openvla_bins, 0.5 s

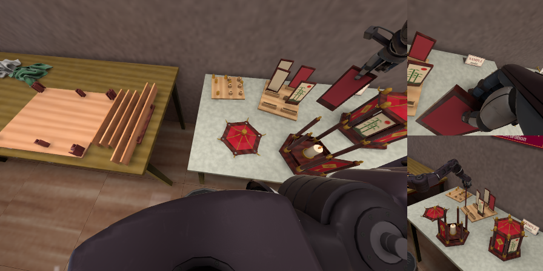R 536 -207 465, 0 47 88, 79 -55 29, 6, tips 13 29 105, 20 47 106, 5 47 106, -8 35 49, -18 35 44. Base. Camera 692, 0 -47 -88

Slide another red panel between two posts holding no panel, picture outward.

139 137 113 128 131 134 0 128 128 128 128 128 128 128 128 128 128 128 128 128 128 128 128 128 128
